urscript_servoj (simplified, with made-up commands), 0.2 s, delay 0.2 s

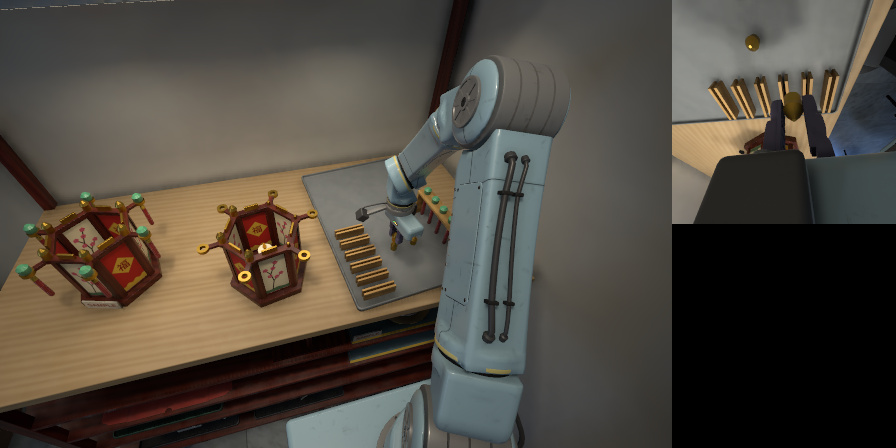R joints 27 37 16 111 -27 40 70, 523 -124 133, 0 0 -100, -98 -18 0, 19. Torso joints 579. Base. Camera 18 164 748, 67 -18 -72, -25 -97 0
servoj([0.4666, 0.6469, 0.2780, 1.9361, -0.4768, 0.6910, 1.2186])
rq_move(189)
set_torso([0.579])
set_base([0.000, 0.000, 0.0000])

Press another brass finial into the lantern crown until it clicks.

servoj([0.2964, 0.5309, 0.3043, 1.9677, -0.4467, 0.7869, 1.3436])
rq_move(255)
